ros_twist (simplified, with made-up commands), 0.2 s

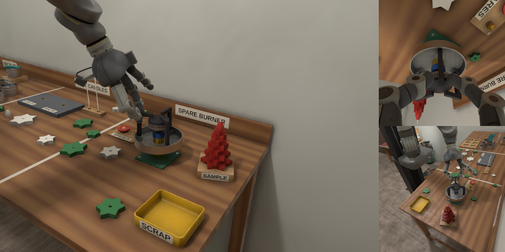R 546 -61 947, 33 -30 -89, 78 62 8, 20, tips 0 -25 175, 30 124 157, 0 18 177, -30 124 157. Camera 65 -576 1239, 74 52 -43, 59 -80 5

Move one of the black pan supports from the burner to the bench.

twist: {linear: {x: 0.001, y: 0.000, z: -0.014}, angular: {x: 0.00, y: 0.00, z: 0.00}}
gripper: {position: 0.024}
thumb: {thumb_x: 0.000, thumb_y: 0.000, thumb_z: 0.000}
index: {index_x: 0.000, index_y: 0.007, index_z: -0.002}
middle: {middle_x: 0.000, middle_y: 0.023, middle_z: 0.008}
ring: {ring_x: 0.000, ring_y: 0.007, ring_z: -0.002}
